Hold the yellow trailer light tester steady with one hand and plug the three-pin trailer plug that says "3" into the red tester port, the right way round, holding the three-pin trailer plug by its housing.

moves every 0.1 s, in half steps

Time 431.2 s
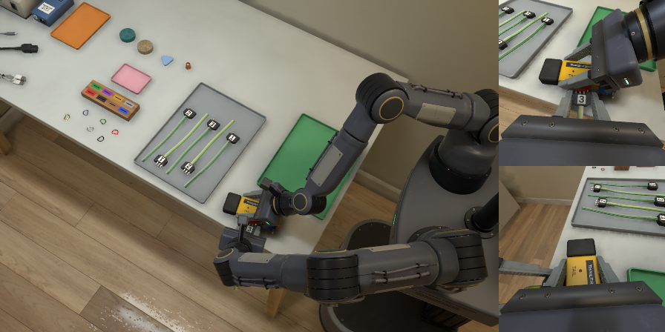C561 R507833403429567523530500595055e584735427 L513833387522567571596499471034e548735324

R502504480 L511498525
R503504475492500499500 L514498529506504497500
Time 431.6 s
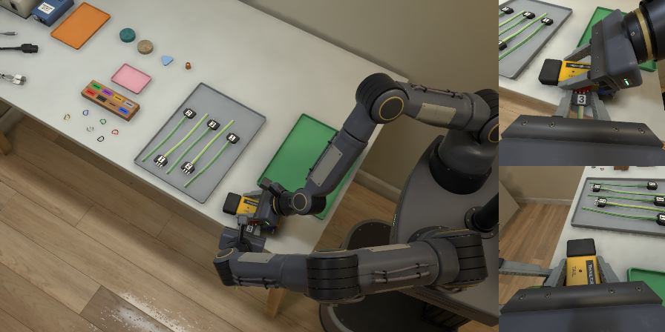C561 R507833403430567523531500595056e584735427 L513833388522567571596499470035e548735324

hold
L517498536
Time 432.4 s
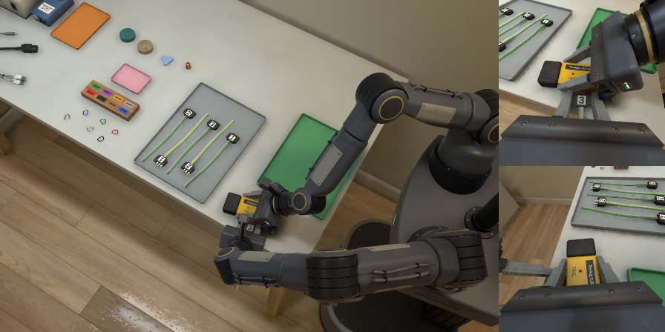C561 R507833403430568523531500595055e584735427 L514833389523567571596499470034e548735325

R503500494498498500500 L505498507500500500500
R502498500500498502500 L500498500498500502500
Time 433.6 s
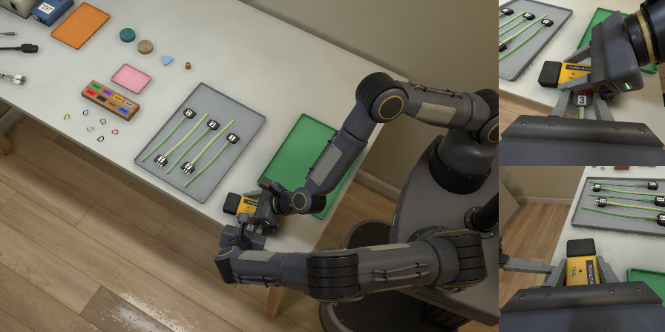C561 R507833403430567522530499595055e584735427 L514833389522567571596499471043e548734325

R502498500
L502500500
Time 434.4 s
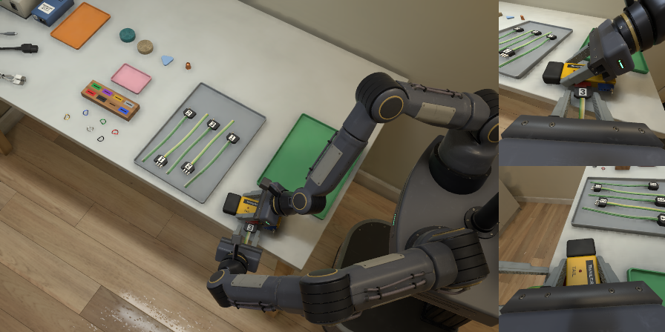C561 R507833403430568522530499595055e584735427 L512832384526548583595500470041e547745317

L499498492512500497500
L502498500504500500500
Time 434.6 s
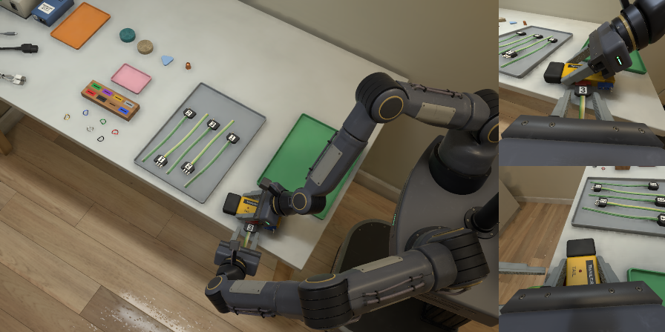C561 R507833403430568522530499595055e584735427 L512832383527546585595500470041e546748315

hold
hold
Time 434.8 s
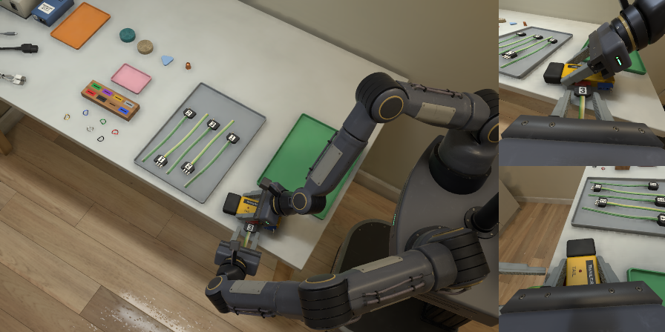C561 R507833403430568522530499595055e584735427 L512832384527545585595500470041e546748315

L504500501500502500487
hold
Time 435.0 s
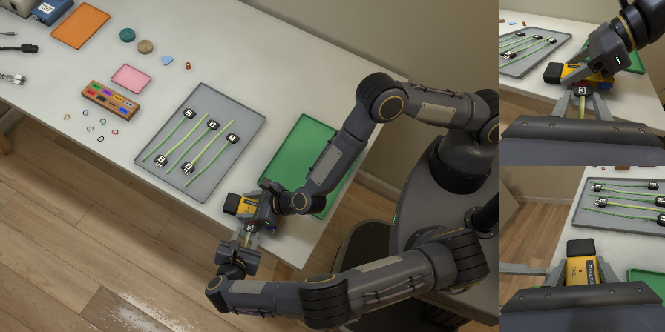C561 R507833403430568522530499595055e584735427 L512833384528545585595500469041e546748315

L504498501
hold
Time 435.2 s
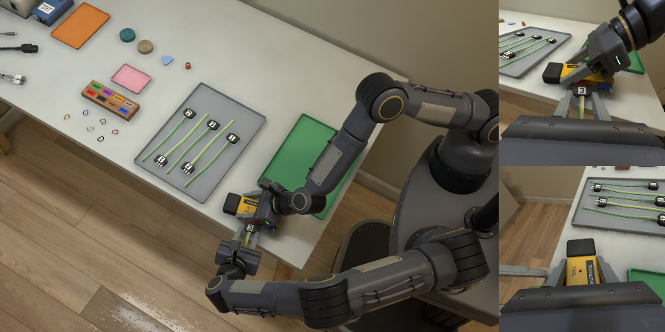C561 R507833403430568522530499595055e584735427 L512833384528545585595500469036e546748315

hold
L502498502500500500487
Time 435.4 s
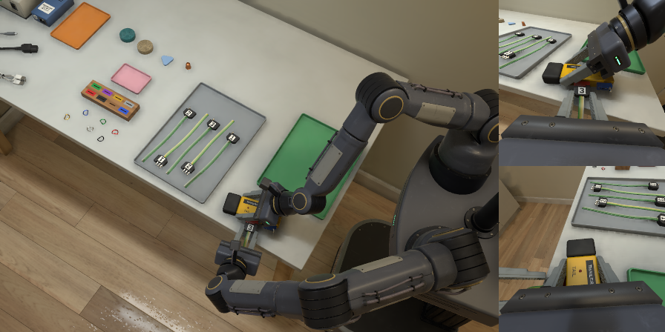C561 R507833403430567522530499595055e584735427 L512832384528545585595500469028e546748315

hold
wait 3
R502498498 L505498505
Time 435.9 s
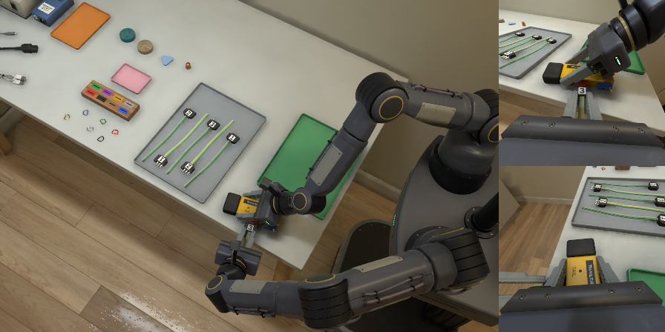C561 R507833403430567522530499595055e584735427 L512832384528545585595500469016e546748315

R501500496498500500500 L507498509
R503500492496500500500 L508498515502502500500
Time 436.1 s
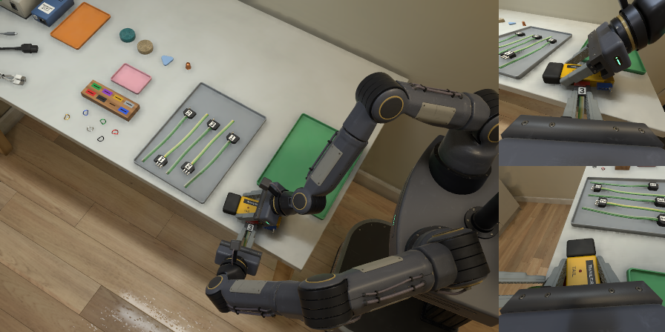C561 R507833403430567522530499595055e584735427 L512832384527545585595500469016e546748315

R502502486496502500500 L511498521
R502504480494502501500 L513498525504502498500
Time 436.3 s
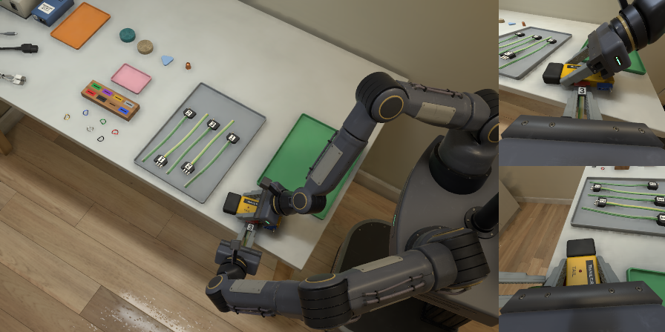C561 R507833403430567522530500595055e584735427 L512832384527545585595500469015e546748316

R501504474 L518498530506504497500
R502504468492502501500 L521500538
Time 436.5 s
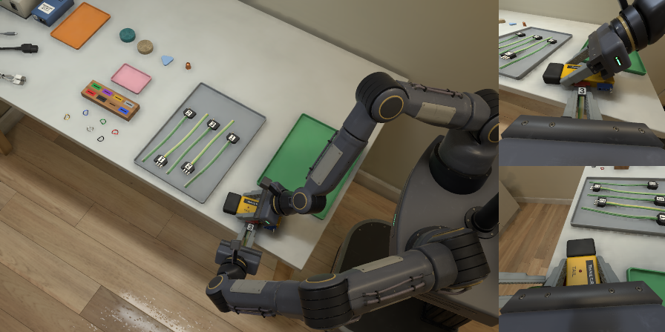C561 R507833403430567522530500595056e584735427 L512832384527545585595500469015e546748315

R502504464490502501500 L521500542505504495500
L521498542
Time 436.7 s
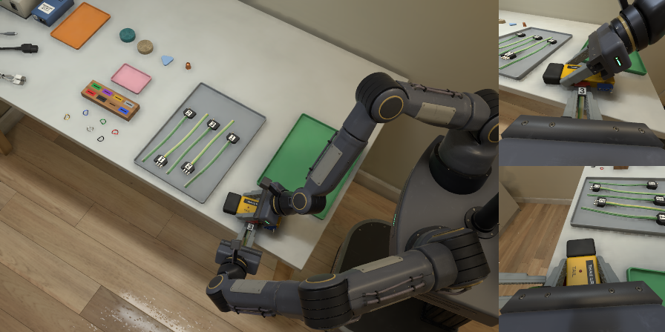C561 R507833403430567523531500595056e584735427 L512832384527545585595500470015e546748315

L521498542506506497500
hold
hold
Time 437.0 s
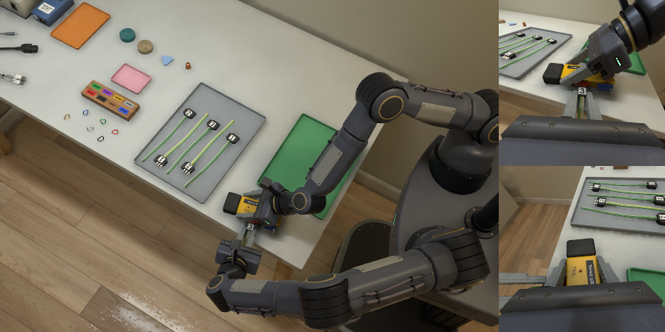C561 R507833403430567523531500595056e584735427 L512832384527545585595500470015e546748316

R503504471492500501500 L518498532504504498500
R502502480496498500500 L513498523
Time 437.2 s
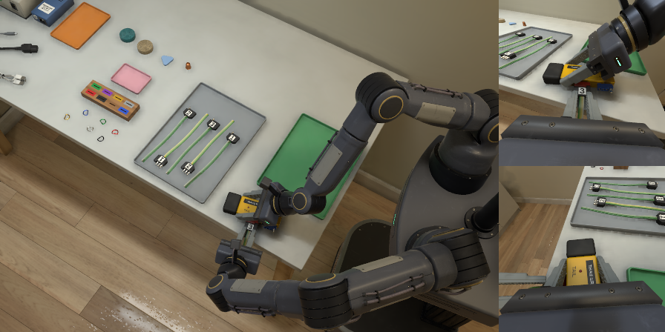C561 R507833403430567523531500595056e584735427 L512832384527545585595500470016e546748316

R503500490498498500500 L509498511502502500500
R501498496500498500500 L504498501500502500500
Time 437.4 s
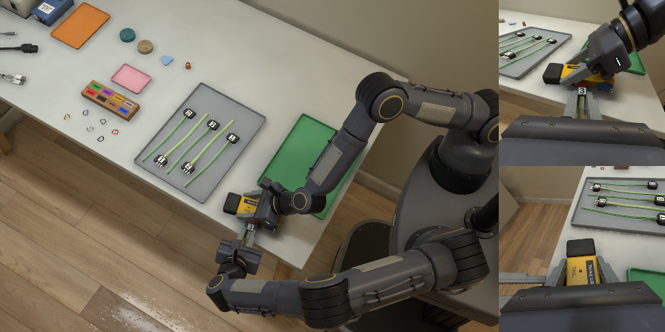C561 R507833403430567522530500595056e584735427 L512832384527545585595500469015e546748316

R502498498 L502498500500502500500
R502498500 L502498500
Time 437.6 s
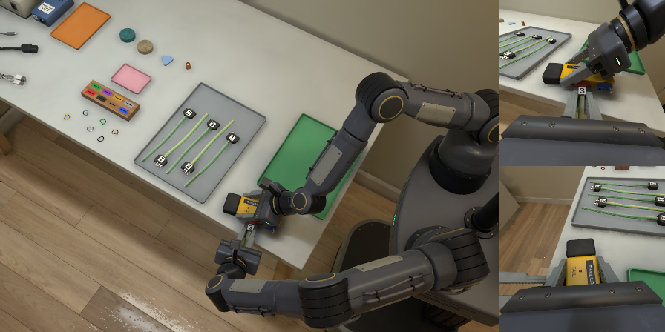C561 R507833403430568522530500595056e584735427 L512832384528545585595500469015e546748316

hold
hold
R502498502500500502514 L501496494500500500527
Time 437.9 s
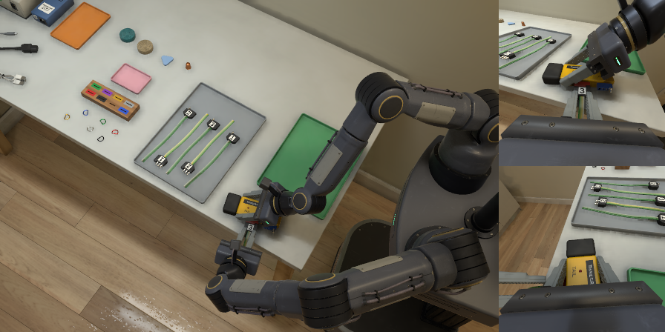C561 R507833403430567522530500595056e584735427 L512832384528545585595500469015e546748316

L499492488
L493484477
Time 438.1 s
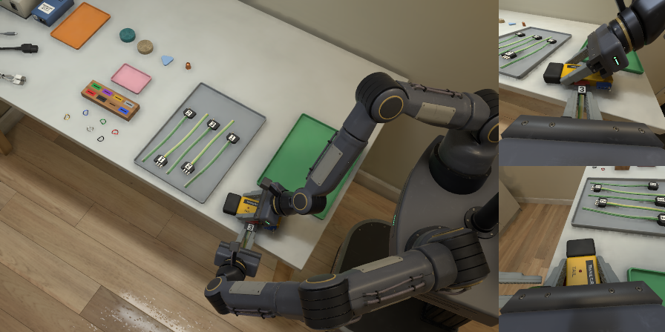C561 R507833403429567522530500595058e584735427 L512831382528545585595500469016e546748315

L490472465
L489454457
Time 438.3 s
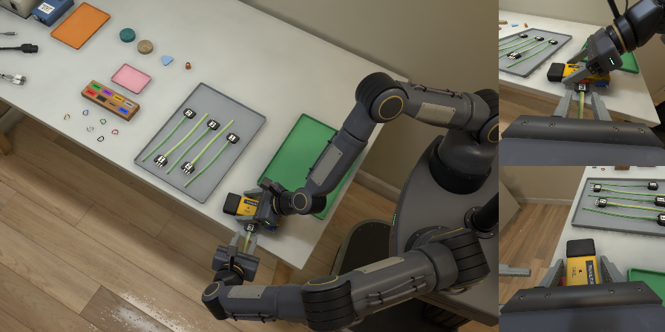C561 R507833403429567522530500595070e584735427 L510828377528545585595500469042e547746314

L488438455
R504492500e503494494 L488434455
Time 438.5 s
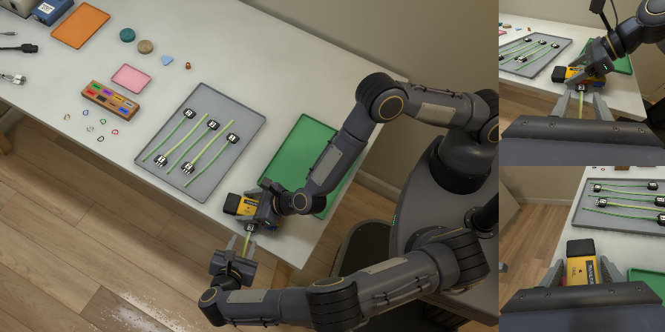C561 R507833403429567522530500595070e584735427 L509821372528545585595500469042e549742312

R506484499 L489434457
R508472503 L492450469
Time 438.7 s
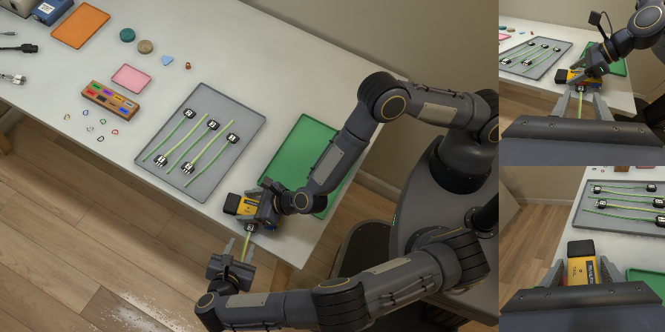C561 R507831403429567522530500595070e585733426 L507814368528545585595500469042e551739311

R511458509 L496466480
R515444520 L499484492
